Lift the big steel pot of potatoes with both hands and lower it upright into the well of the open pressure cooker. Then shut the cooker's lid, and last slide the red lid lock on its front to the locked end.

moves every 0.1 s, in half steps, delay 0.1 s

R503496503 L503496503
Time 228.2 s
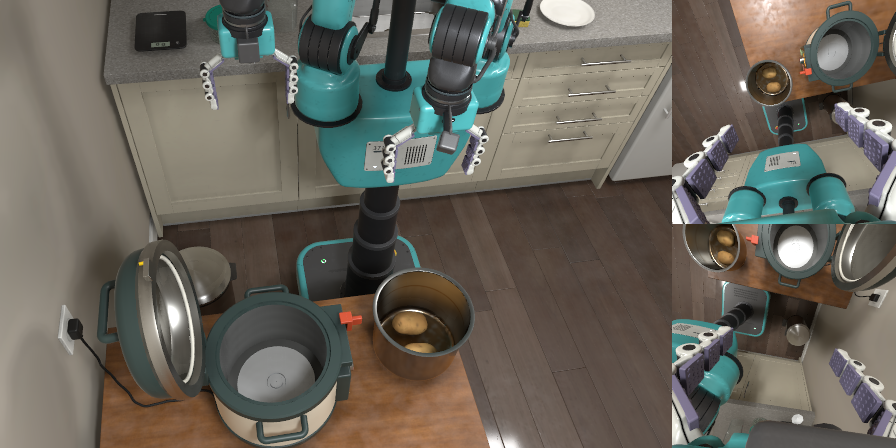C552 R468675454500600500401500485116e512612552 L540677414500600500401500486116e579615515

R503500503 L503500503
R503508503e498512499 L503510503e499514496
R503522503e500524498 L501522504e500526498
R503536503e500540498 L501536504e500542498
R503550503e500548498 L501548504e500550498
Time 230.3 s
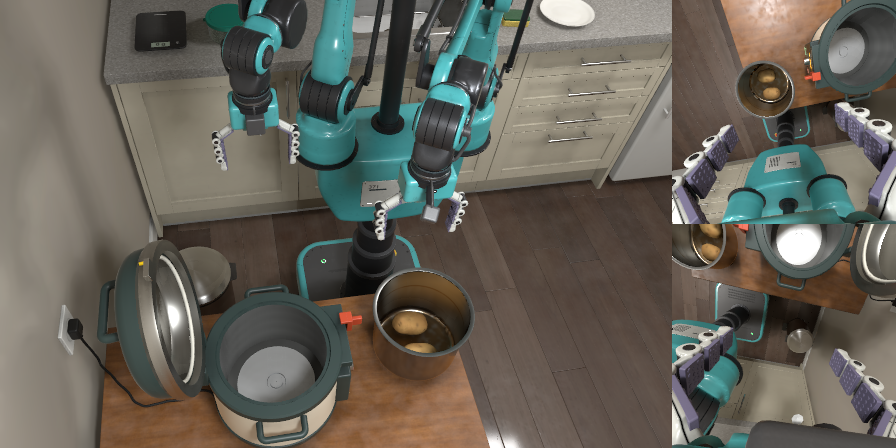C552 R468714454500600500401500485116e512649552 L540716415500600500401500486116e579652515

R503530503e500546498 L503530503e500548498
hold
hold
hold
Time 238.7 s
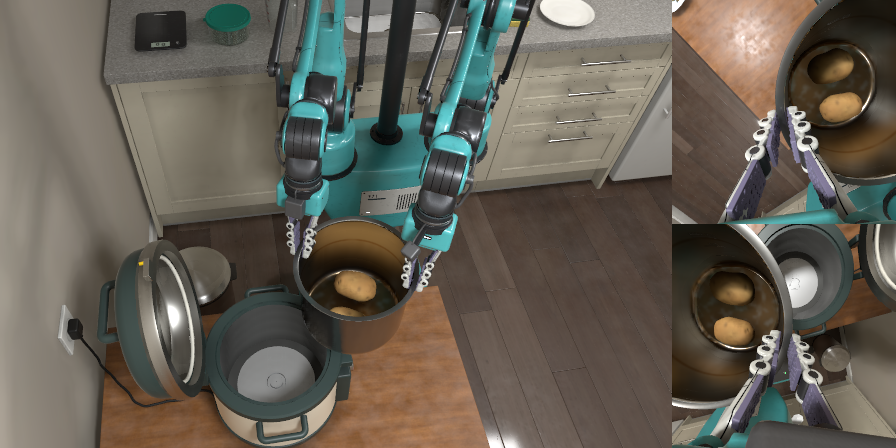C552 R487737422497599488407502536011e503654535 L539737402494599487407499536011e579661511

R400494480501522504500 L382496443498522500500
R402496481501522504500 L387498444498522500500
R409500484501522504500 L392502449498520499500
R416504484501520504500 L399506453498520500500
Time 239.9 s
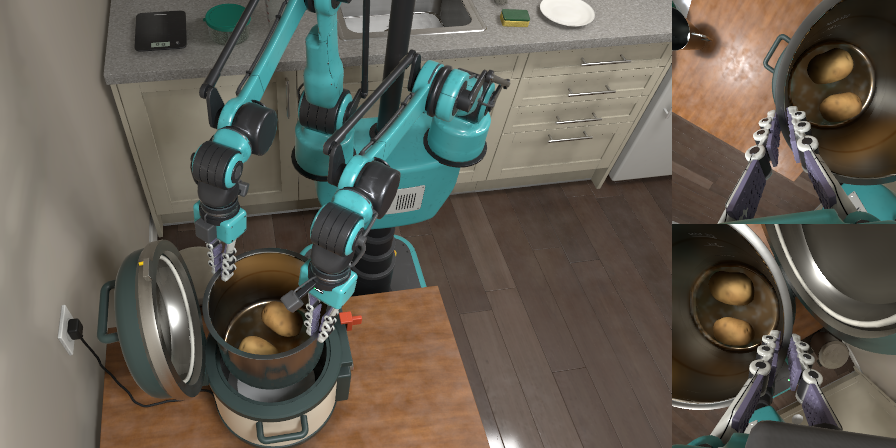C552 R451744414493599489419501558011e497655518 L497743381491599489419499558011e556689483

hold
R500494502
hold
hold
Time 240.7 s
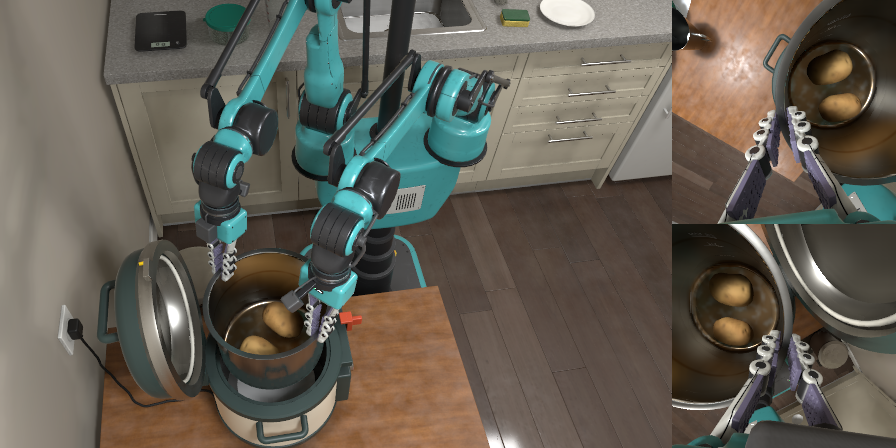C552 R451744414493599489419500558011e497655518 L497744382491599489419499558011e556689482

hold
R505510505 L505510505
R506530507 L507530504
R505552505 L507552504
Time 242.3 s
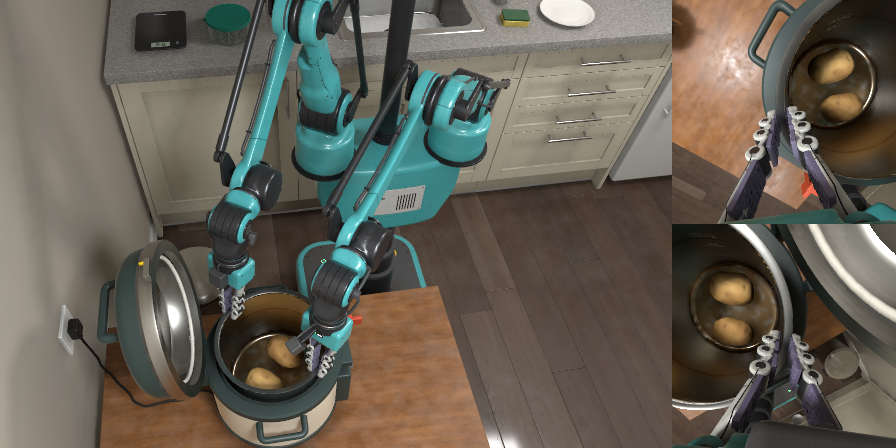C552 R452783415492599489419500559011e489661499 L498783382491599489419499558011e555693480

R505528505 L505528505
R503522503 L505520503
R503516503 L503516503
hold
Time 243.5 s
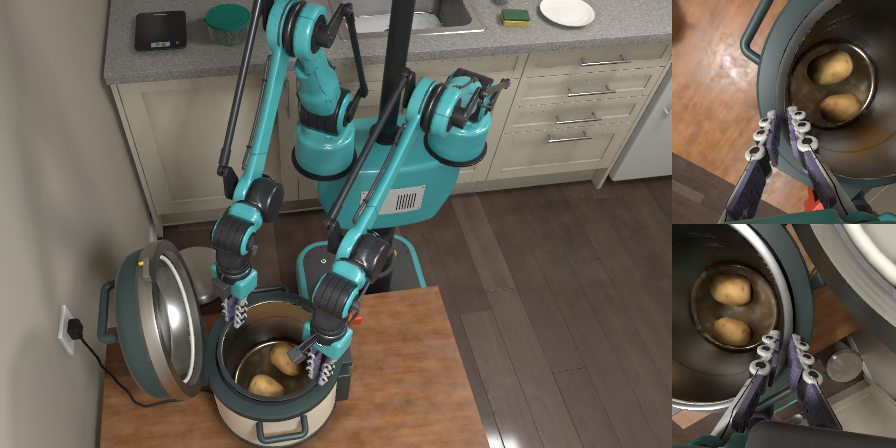C552 R453791415492599489419500559011e487664494 L498791382491599489419499558011e554696478

hold
hold
R500500502
R500498502 L499496502
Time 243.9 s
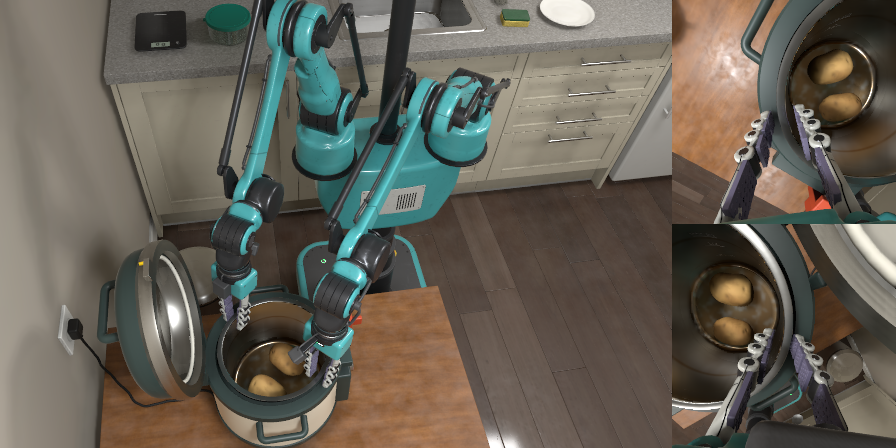C552 R453791415492599489419500559028e487664494 L498791382491599489419499558028e554696478

R502482501 L501480504
R501460504 L503460503
R499432513500496498500 L505442505498502500500
R499410527498492499500 L509434510498508500500
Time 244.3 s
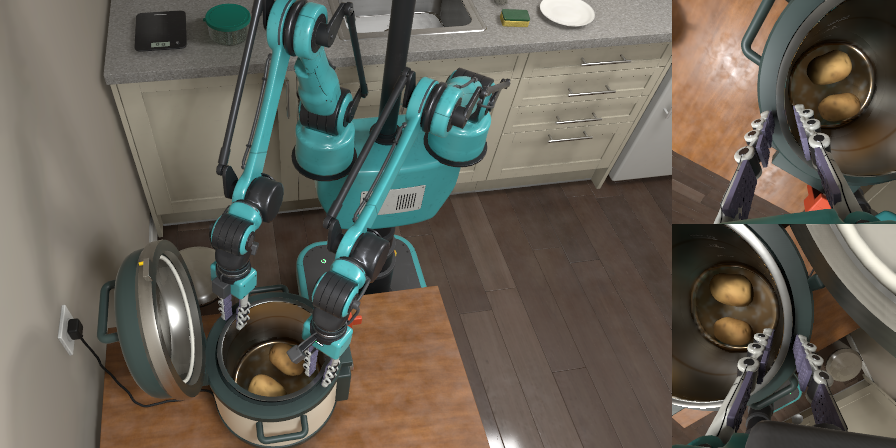C552 R452789415492599489419500559028e488663495 L498789382491599489419499559028e554695479

R491394546495488497500 L515438517497512503500
R482386560493484496500 L518448522497518503500
R473382571493482496500 L523458527497520505500
R463382573490480494500 L526466530497522505500
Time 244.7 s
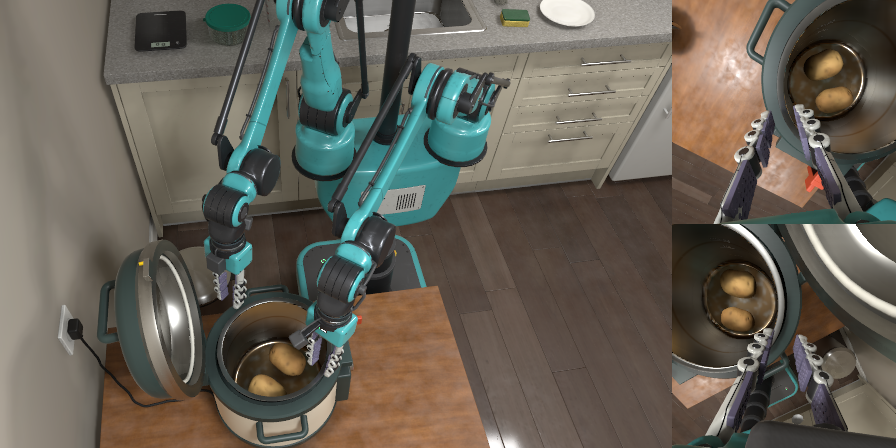C552 R451774421495599487416503554028e492657509 L500779384489599488422499563028e557689482

R454382571490480494500 L531472533497522505500
R446384565490478494500 L534478535497524505500
R438384557490478494500 L535482539497524505500
R431384546490476494503 L537482542497526505503
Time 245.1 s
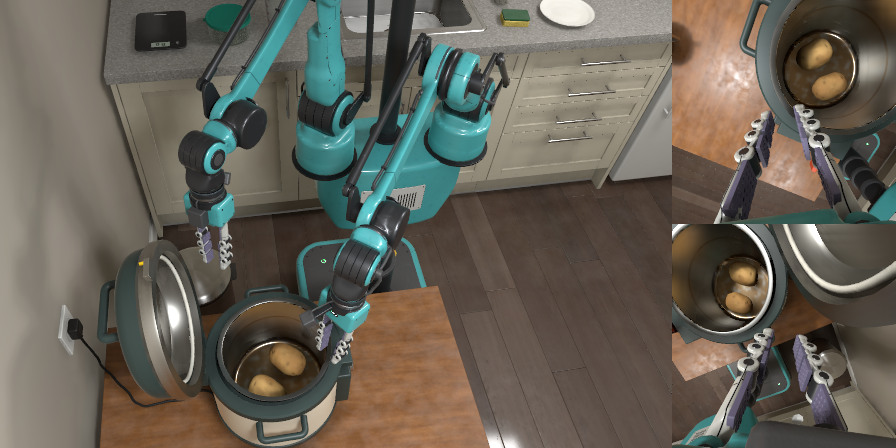C552 R444754432500598482410508543028e499654525 L504775389485598488431498573028e561682487

R422386532490474494503 L541486547498528507503
R414390518490472494503 L544486551496530507500
R404398495488472495500 L548490552496530507500
R400406474488472493500 L549492554495532505500
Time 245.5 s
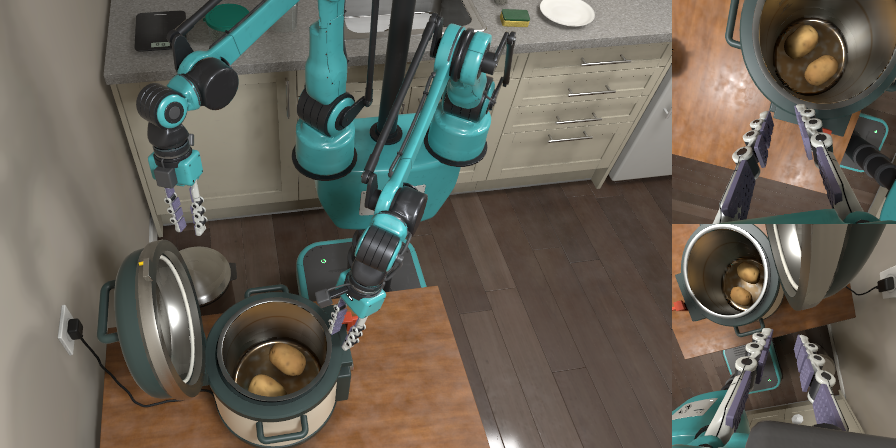C552 R432736438507597477405514529031e500654528 L511773396480597489444498583031e566674493

R398422447488472493500 L547494554497532505500
R401436426488470493500 L547498554497532505500
R410456405488472493500 L544500553498530507500
R421472390488472493500 L541502549498528507500
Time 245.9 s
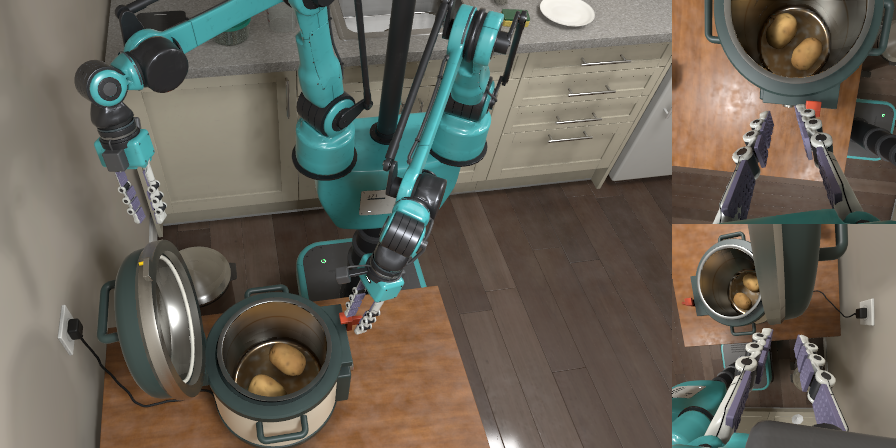C552 R415722431516595473403520513031e487656518 L518772404474596490460498591031e572668499

R433488381488476495500 L538506546498526507500
R443502374488476495500 L534510543497526505500
R457518373488478495500 L526516537497524505500
R471530377490480494500 L520520532497522503500
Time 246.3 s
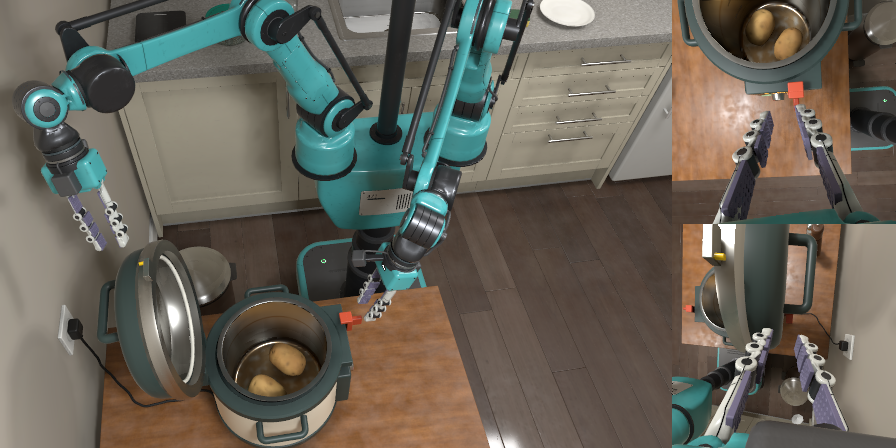C552 R403719412524592471403524497031e468666501 L524774412469595493475499597031e576665504

R487538398493486496500 L510526524499516502500
R497538424 L504528517
R503528456 L502522510
R505514480 L501510506500502500500
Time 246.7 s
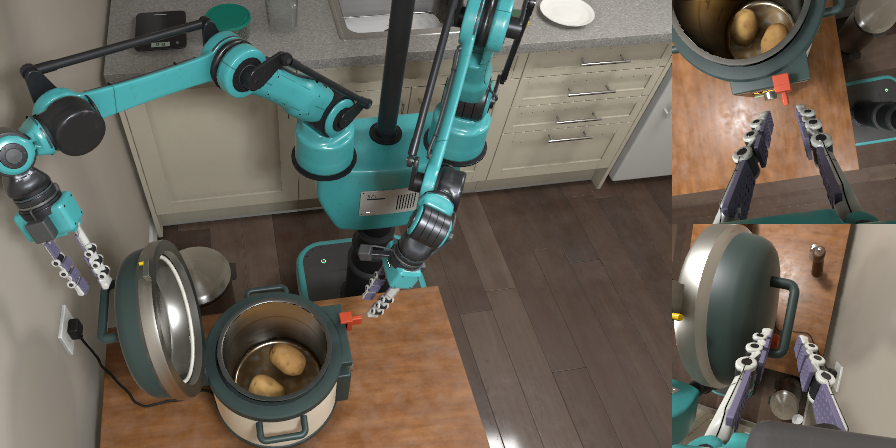C552 R399725394530591470405527487031e457681487 L526778416467594495485500599031e577665504

hold
R502498501 L501498504
hold
hold
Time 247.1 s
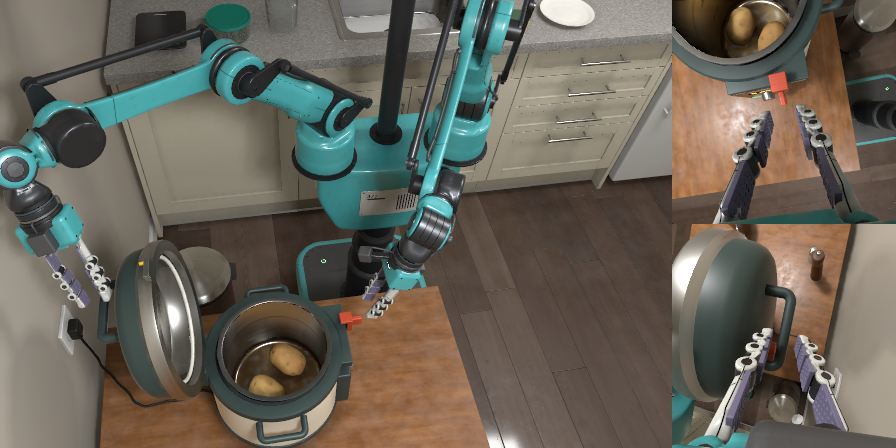C552 R400728391530590469405527486031e456682486 L526780417467594495486500599031e576665503

hold
hold
L503496503
L505496503
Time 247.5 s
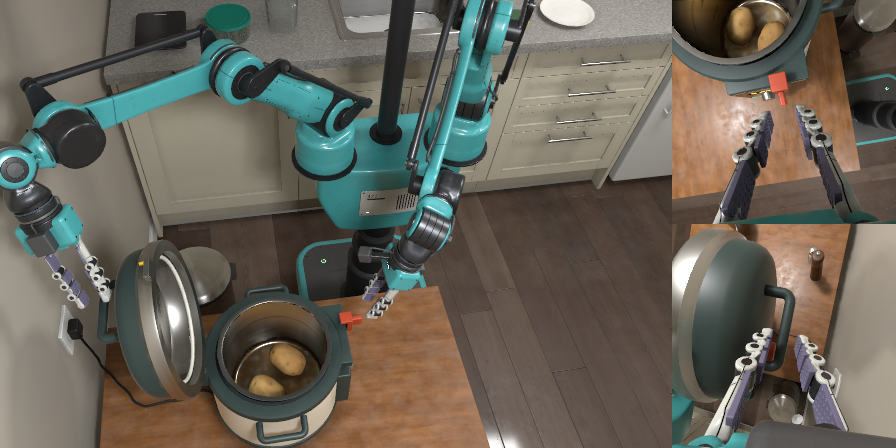C552 R399728391530590469405527486031e456682486 L526780416467594495486500599031e576666503

hold
hold
hold
R509512496499498502500
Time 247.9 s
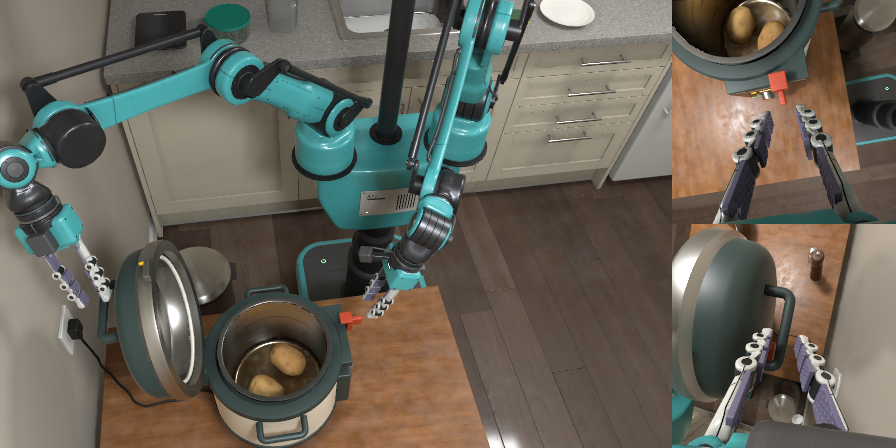C552 R399728391530590469405527487031e456682486 L527780417467594495486500599031e576665503

R515530488499498502497
R520544482499498502497
R518546483
R517544485
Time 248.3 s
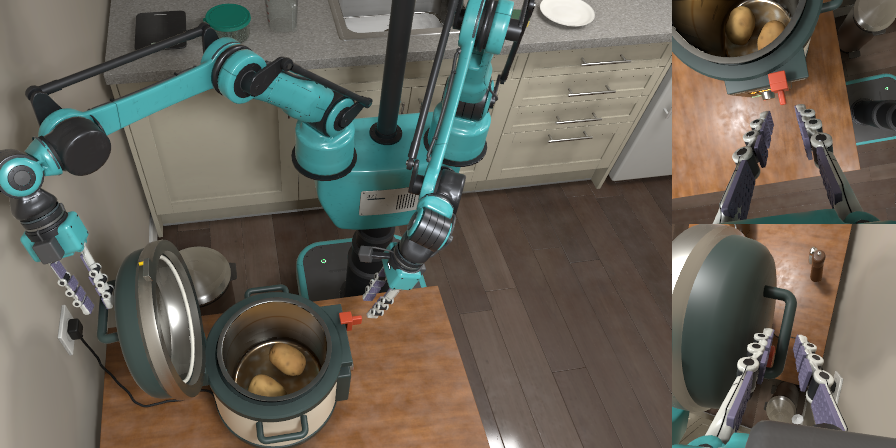C552 R401732389529590469405526485028e458681485 L527780417467594495486500599031e576665503

R516538490
R513524493
R508510498
hold
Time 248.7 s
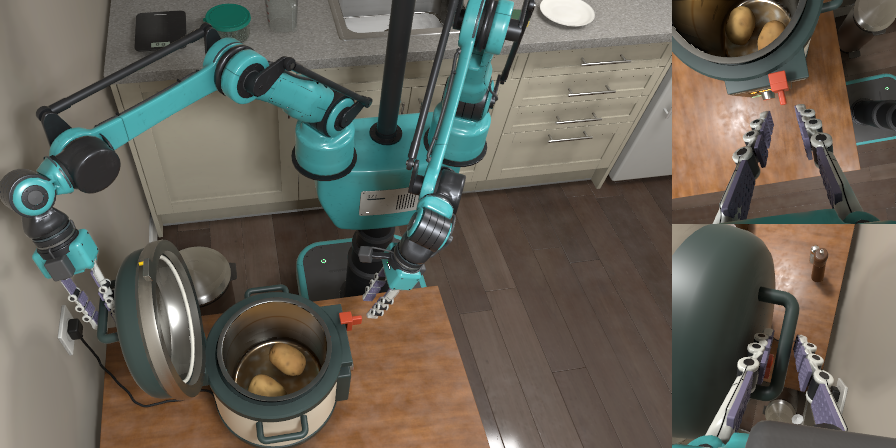C552 R403739386529590469404526485028e459681485 L527780417467594495486500599031e576665503

R501498504500500500484
hold
hold
hold
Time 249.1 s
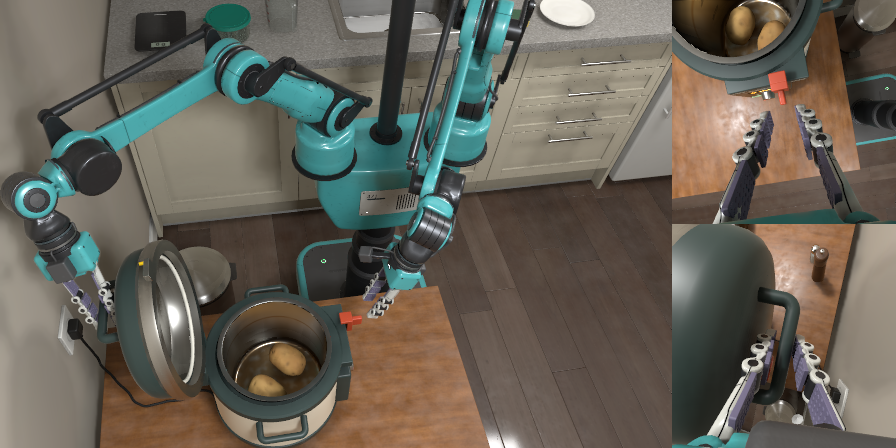C552 R403740386529590469404526485015e459681485 L527780417467594495486500599031e576665503

hold
hold
R520486505500500502500
R537476507500500506500
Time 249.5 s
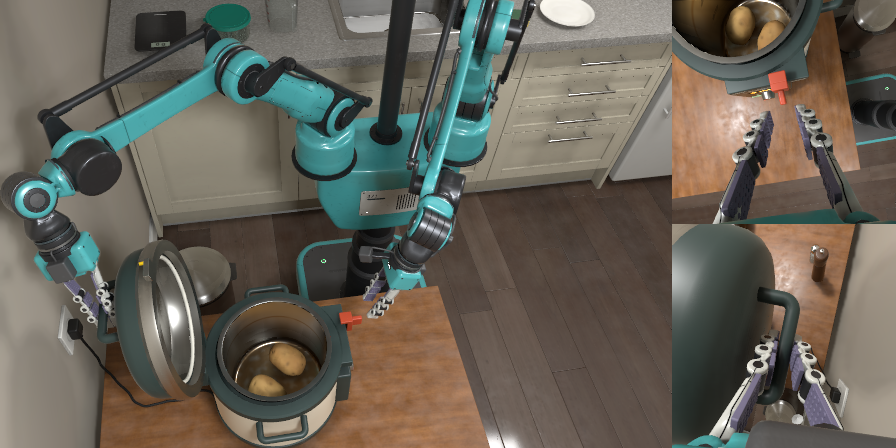C552 R403740386529590469404526486015e459681485 L527780417467594495486500599031e576665503

R565464512501498510500
R588456515500498515500
R610456520502498516500
R623460520501498518500
